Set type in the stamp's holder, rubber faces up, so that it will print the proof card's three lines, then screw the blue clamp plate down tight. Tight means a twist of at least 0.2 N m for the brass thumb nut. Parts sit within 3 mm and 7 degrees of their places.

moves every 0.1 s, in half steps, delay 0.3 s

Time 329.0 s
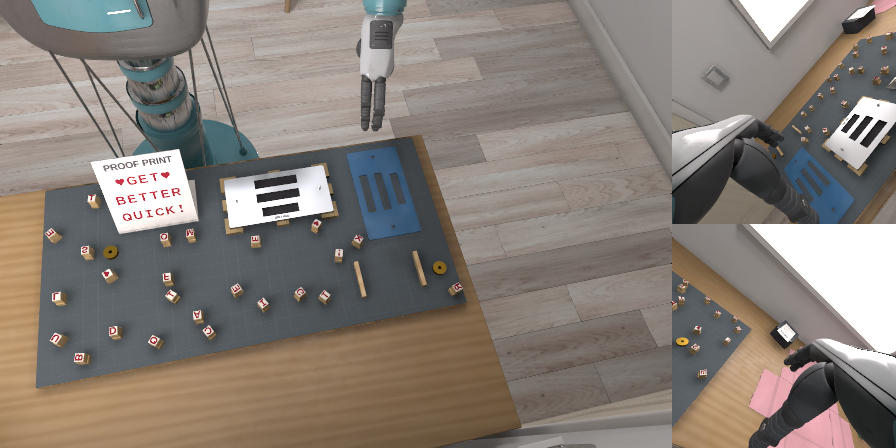C564 R348657349500600500504500400096t515488623i521606624m504606625e287638405 L520659387500600500496500600096t515512623i521394624m504394625e510649471

hold
B500504502
B501513506
B502526511
B503538516
B503548520
B503556524
B503560526
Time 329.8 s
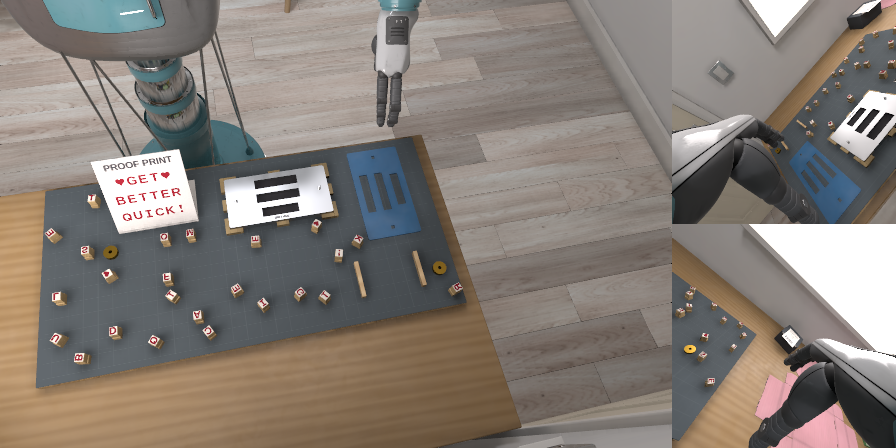C564 R358657347501600500506500400096t515488623i521606624m504606625e294638403 L530659390500600500494500600096t515512623i521394624m504394625e516649472

B503562526
B503560526
B503555524
B503548521
B503539517
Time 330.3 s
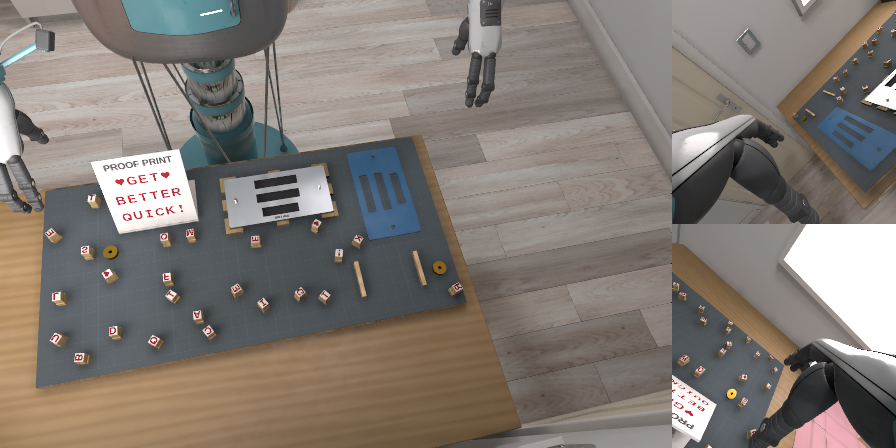C564 R401657344500600500516500401096t515488623i521606624m504606625e330638394 L568659403500600500484500599096t515512623i521394624m504394625e545649483

B502528512
B501515507
hold
hold
hold
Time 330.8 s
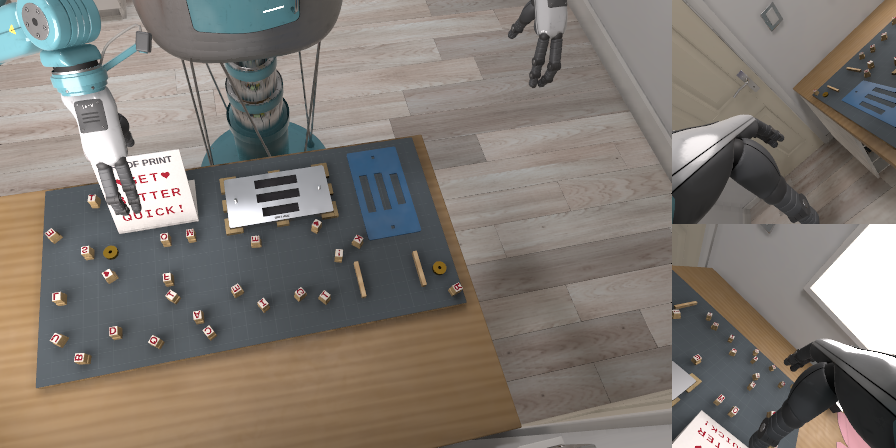C564 R431657345500600500522500402096t515488623i521606624m504606625e360638389 L594660414499600500478500598096t515512623i521394624m504394625e568649494

hold
hold
hold
hold
R500504500 L500504500
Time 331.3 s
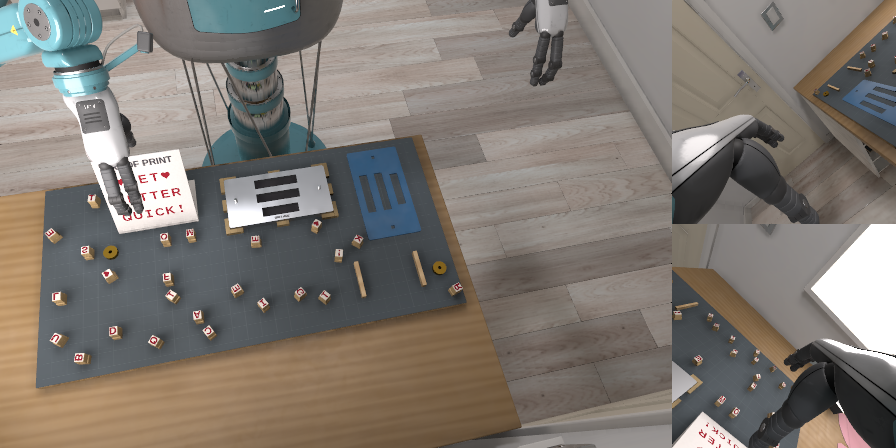C564 R431657345500600500522500403096t515488623i521606624m504606625e361638389 L594659414500600500478500597096t515512623i521394624m504394625e568649495

R500518500e508530503 L500518500e501512503
R500536500e513556501 L500534500e502528504
R501550498e514570500 L501548498e501540503
R501552498500500500500e513570501 L501554498e496544502
R500552500e512568503 L500554500e494544501
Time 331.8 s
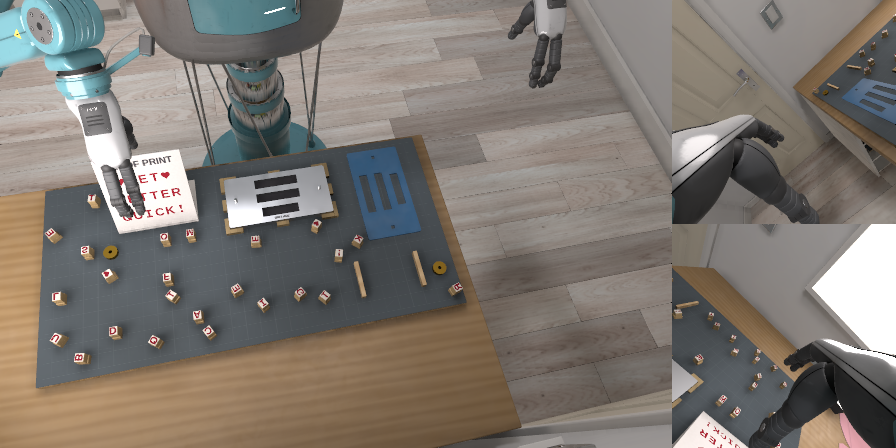C564 R431660345500600500522500403096t515488623i521606624m504606625e362640389 L594662415500600500478500598096t515512623i521394624m504394625e568650495

R500544500e512562500 L499544502e497540501
R500530500e514556492 L499530502e503534499
Re513536494 Le506520499
hold
hold
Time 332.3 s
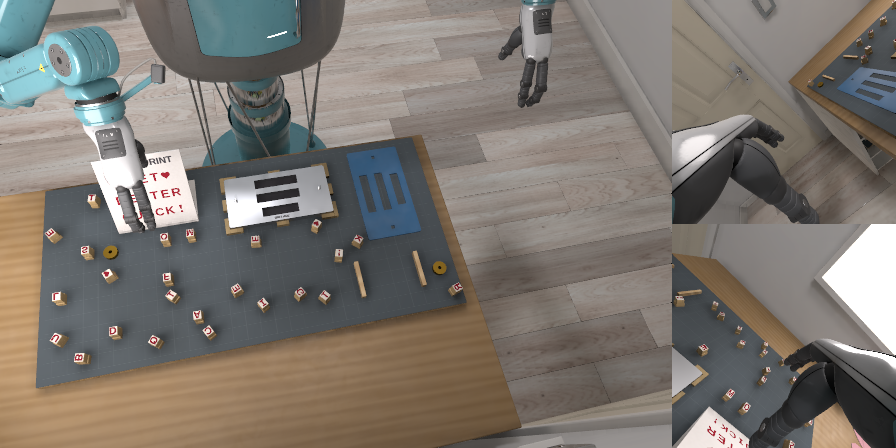C564 R431673344500600500522500403096t515488623i521606624m504606625e365658390 L594675414500600500478500598096t515512623i521394624m504394625e568661496

hold
hold
hold
E491506
E468523
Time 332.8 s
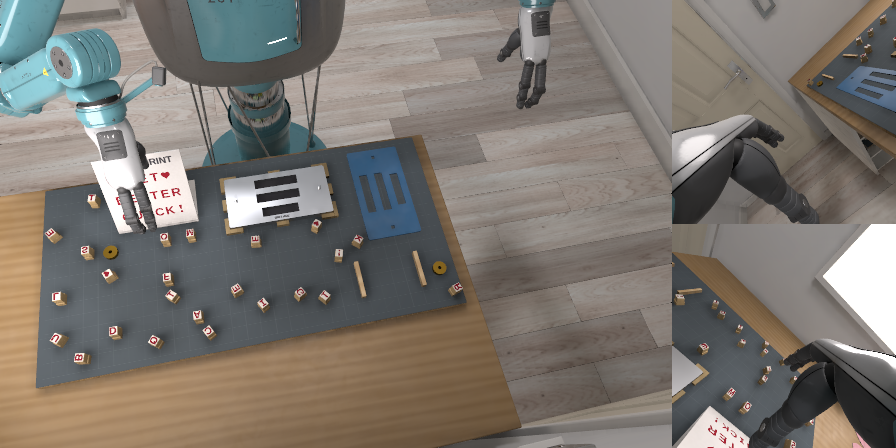C564 R431673345500600500522500403096t515488623i521606624m504606625e367663389 L594675415500600500478500598096t515512623i521394624m504394625e568663496

E439544
E419559
E418559
E440543
hold
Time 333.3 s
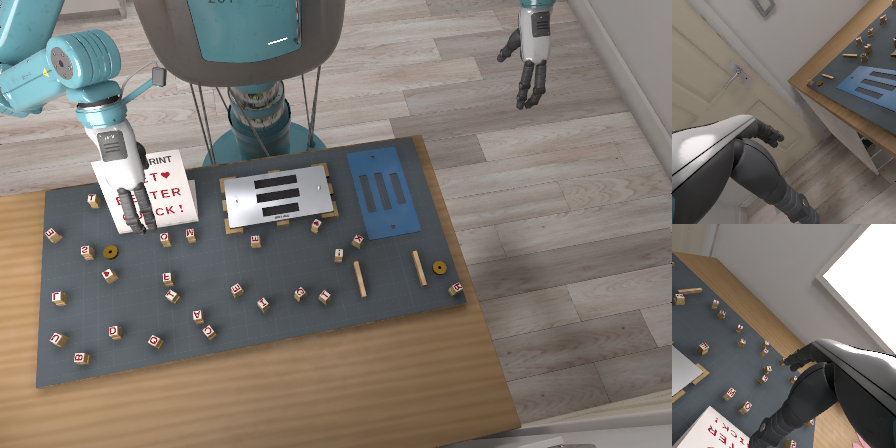C564 R431673345500600500522500403096t515488623i521606624m504606625e367663389 L594675415500600500478500597096t515512623i521394624m504394625e568663496

hold
hold
hold
hold
hold
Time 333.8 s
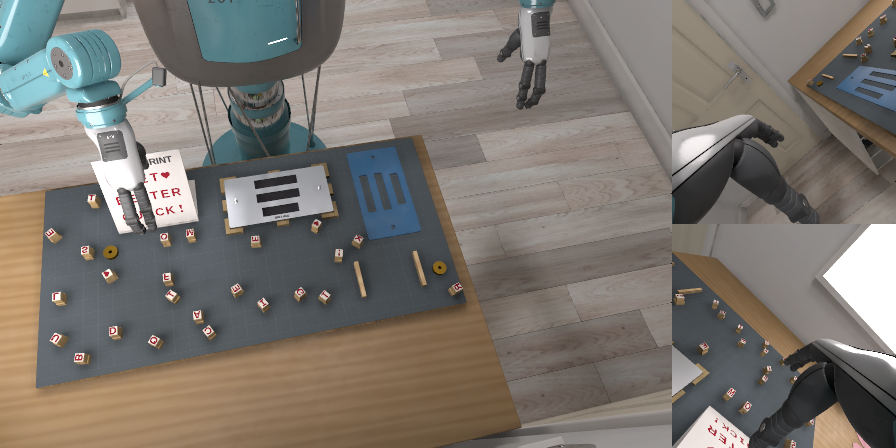C564 R431673345500600500522500403096t515488623i521606624m504606625e367663389 L594675415500600500478500597096t515512623i521394624m504394625e568663496

hold
Rm500497500
Ri498500500m500480498
Ri496500500m500453483
Ri495500500m502444459
Rm502460454
Ri498500500m502484467
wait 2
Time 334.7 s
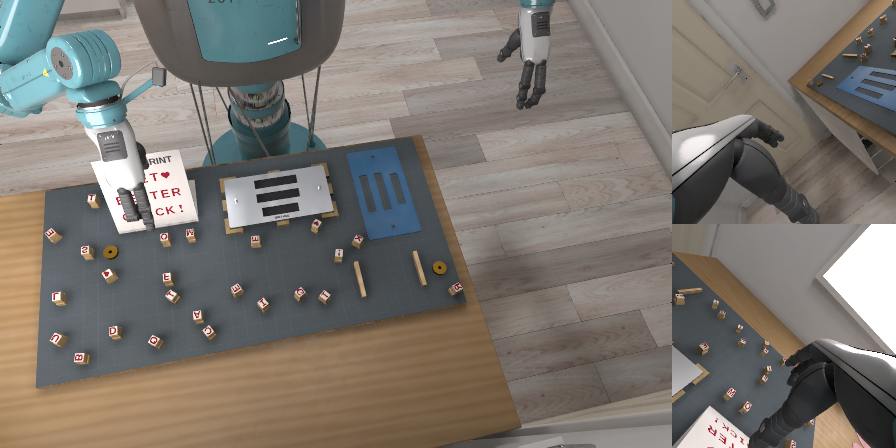C564 R431673345500600500522500403080t515488623i518606624m504559608e367663389 L594675415500600500478500597096t515512623i521394624m504394625e568663496

R493508493500510500500t500501500i499499500
R482520483500524500500t500506501i499493501m500500499
R466536471500544500500t500511501i500489501
R454550457500562500500t500515501i500486501
R447558450500574500500t500513500i500487500
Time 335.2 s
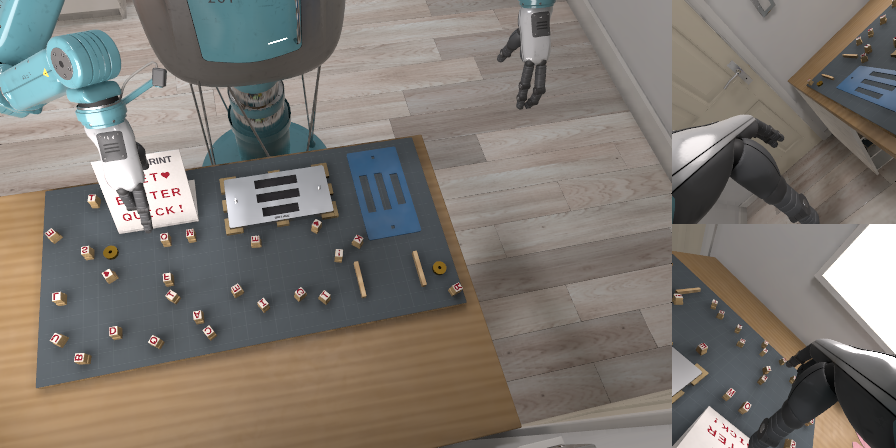C564 R431674344500600500520500402071t515488623i515605624m506543575e367663389 L594675415500600500478500597096t515512623i521394624m504394625e568663496

R443562447498578502500t500512500i500487500
R441564447498578502500t500513500i500488500
R443562447498576502500t500514500i500487500
R452556455498566502500t500511500i500488500
R463548464500552502500t500509500i500489500
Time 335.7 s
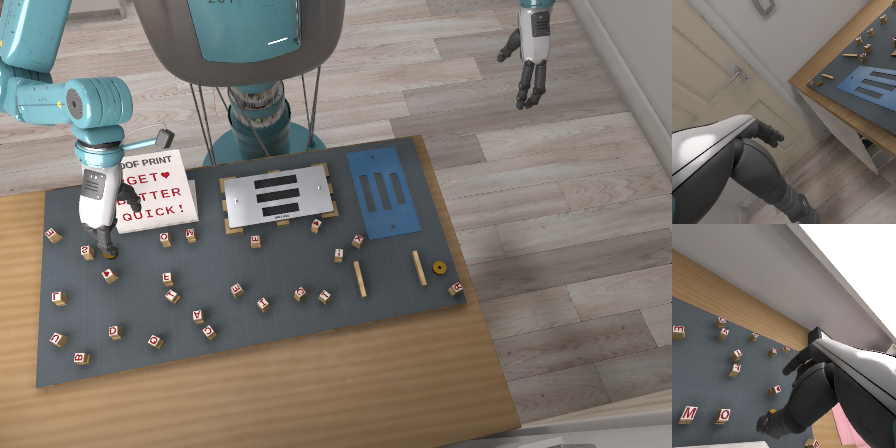C564 R419687333501600501465501406043t515506624i515585625m506543574e371668392 L594675415500600500478500597096t515512623i521394624m504394625e568663496

R477534478500532502500t500508500i500495500
R489518490498514500500t500504500
Rt500506499i501491498m500500499
R500502498t500501500i500498500m500501500
Rt500504499i500496499
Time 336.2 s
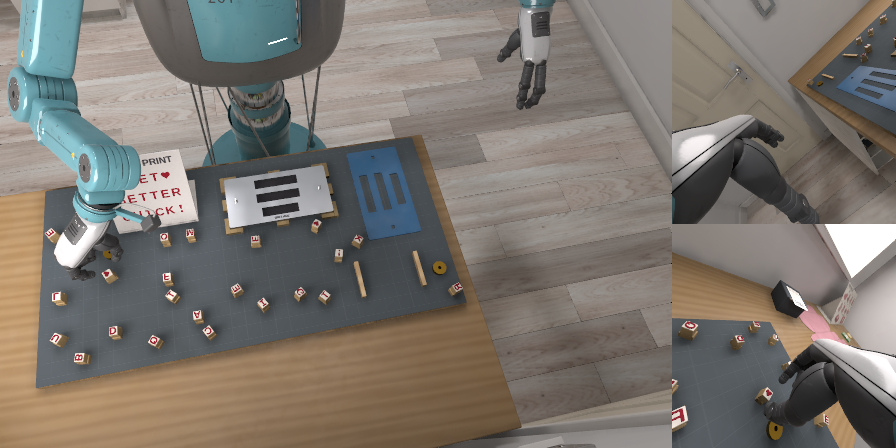C564 R408700323500600501423500436018t515523624i515569625m506543574e379672391 L594676415500600500478500597096t515512623i521394624m504394625e568663496

Rt501514497i501489497m500500498
Rt500501500i500499500m500500501
Rt501507499i501494499m500500499
Rt499493502i499508502m500500502
Rm500500501
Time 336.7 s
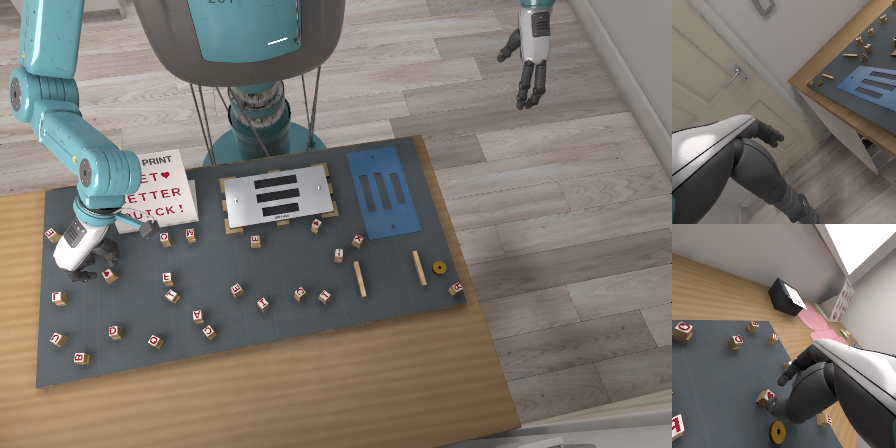C564 R407701322500600500422500437008t516530623i516562624m506544573e380672391 L594676415500600500478500597096t515512623i521394624m504394625e568663496

hold
R500500502
R501502506500502500500
R501506506
R502512502
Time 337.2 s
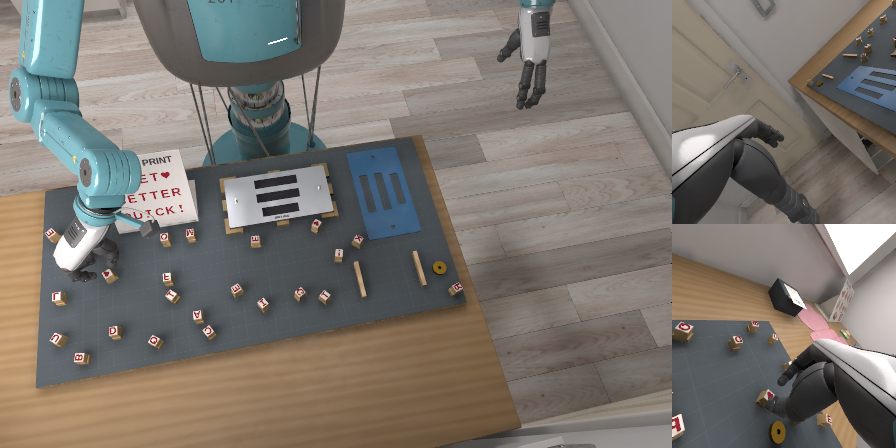C564 R407701322500600500422500437011t515528624i516565625m506544574e380672391 L594675415500600500478500597096t515512623i521394624m504394625e568663496

R500518500e496500501
R500522500
R500520500
R500516500
R500510500
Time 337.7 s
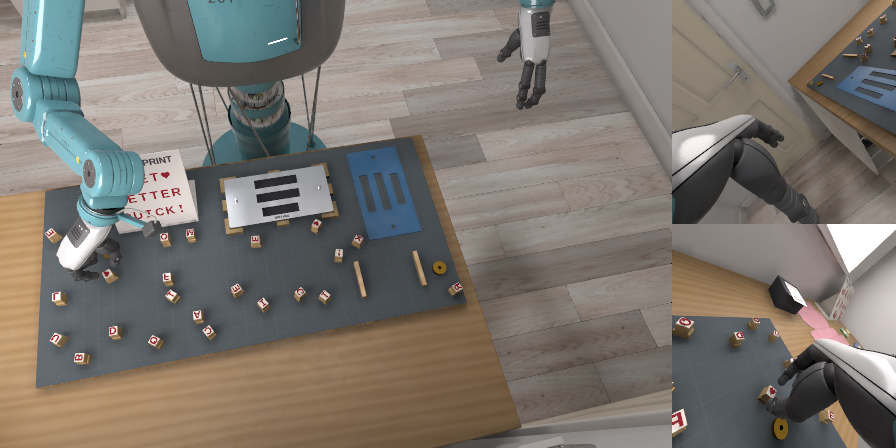C564 R407704323500600500422500438013t515527625i515566625m506544574e379673392 L594676415500600500478500597096t515512623i521394624m504394625e568663496

hold
hold
hold
Rt500507500i500496500
hold
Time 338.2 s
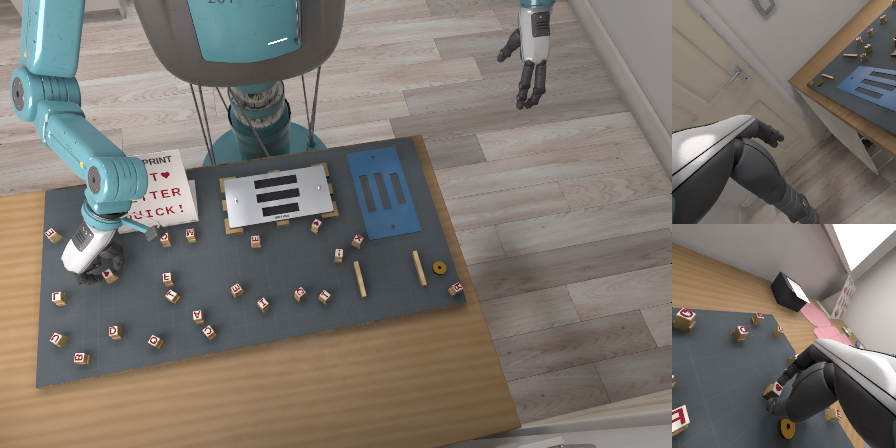C564 R407707323500600500422500438013t515527625i515566625m506544574e379674393 L594675415500600500478500597096t515512623i521394624m504394625e568663496

Ri500496500
Rt500503500i500496500
Rt500503499i500498499
Rt501508498i501493498m500500498
Rt502512496i502489497m500500497
Rt501513496i502489497m500500497
